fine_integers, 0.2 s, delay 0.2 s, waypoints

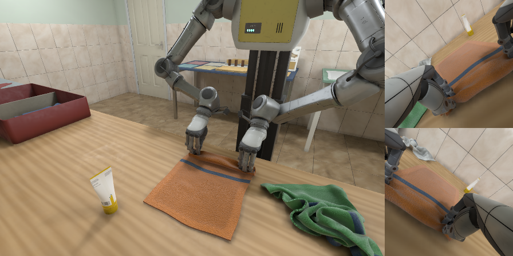R 458 -130 25, 12 -1 -99, 99 -1 12, 0, tips 17 40 134, 25 55 136, 6 56 134, -11 52 132. L 460 66 25, 13 -1 -99, -99 1 -13, 5, tips 16 -35 135, 25 -53 135, 5 -58 135, -12 -54 132. Base. Camera 1045 192 473, -77 -45 -45, -50 86 -1
45799,-13005,2472,21679,21413,1293,0,1674,3964,13420,2545,5521,13560,557,5598,13407,-1110,5203,13161,46018,6562,2492,-21532,21658,-1455,471,1586,-3453,13469,2476,-5319,13543,517,-5770,13524,-1172,-5374,13167,0,0,0

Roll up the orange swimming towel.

45130,-13043,2393,21661,21385,1314,0,2274,8264,11120,1840,2978,12269,539,4433,12866,-1108,5114,13129,45250,6608,2311,-21514,21639,-1477,0,2243,-7955,11204,1853,-2966,12310,555,-4350,12818,-1156,-5233,13089,5,3,1
